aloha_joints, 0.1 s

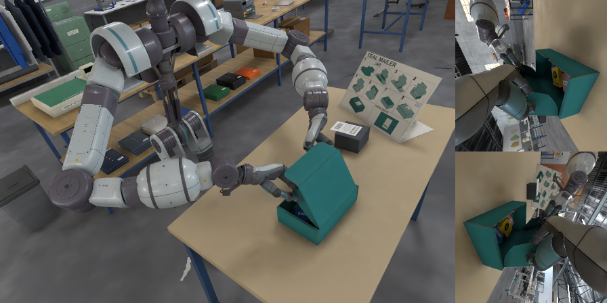R joints 49 53 -62 112 42 -21 -53, 682 -104 966, 86 9 -50, -10 100 1, 0, tips 23 50 151, 30 70 154, 6 66 151. L joints 57 54 -70 108 67 -16 -76, 695 105 966, 85 -18 -50, 21 98 0, 1, tips 21 -49 151, 29 -71 153, 6 -70 152. Torso joints 556. Base. Camera 1049 -662 1673, -61 52 -60, 73 67 -17
[1.002, 0.943, -1.228, 1.890, 1.174, -0.285, -1.325, 0.01, 0.021, -0.049, 0.151, 0.029, -0.071, 0.153, 0.006, -0.070, 0.152, 0.852, 0.917, -1.078, 1.963, 0.736, -0.372, -0.928, 0.00, 0.023, 0.050, 0.151, 0.030, 0.070, 0.154, 0.006, 0.066, 0.151, 0.556, 0.000, 0.000, 0.000]

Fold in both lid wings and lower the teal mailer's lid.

[0.866, 0.940, -1.158, 1.907, 0.994, -0.177, -1.305, 0.00, 0.023, -0.063, 0.146, 0.029, -0.060, 0.149, 0.006, -0.070, 0.152, 0.684, 0.885, -0.972, 1.969, 0.526, -0.287, -0.912, 0.00, 0.024, 0.065, 0.146, 0.029, 0.057, 0.149, 0.006, 0.067, 0.152, 0.555, 0.000, 0.000, 0.000]
